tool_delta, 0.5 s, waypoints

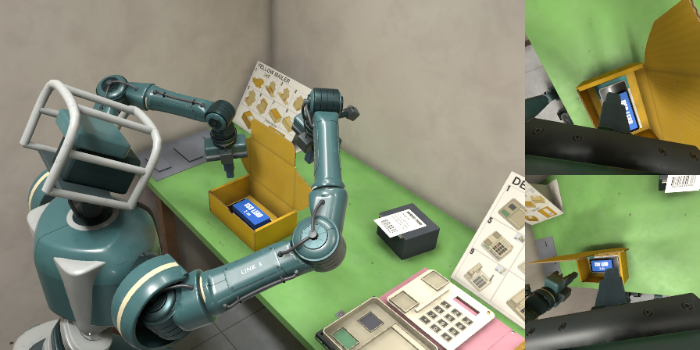R 111 701 1079, -7 90 42, 63 37 -69, 0. L -94 865 1252, 7 98 19, 99 -8 8, 0. Base. Camera 1816, 0 57 82, 100 0 0

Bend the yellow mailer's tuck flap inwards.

R504485504501500500501 L554462501484483538501 B500500500
